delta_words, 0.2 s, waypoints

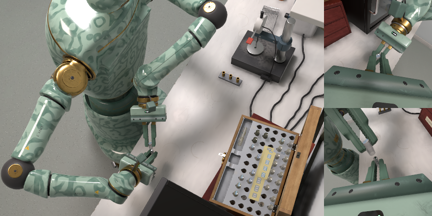R -156 1221 445, 41 58 71, 87 1 -50, 9. L -153 1152 461, -2 60 -80, -100 0 2, 11. Camera 1301, -9 89 45, 100 10 0

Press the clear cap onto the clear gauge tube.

R right 0 close 9 L down 10 near 1 close 11
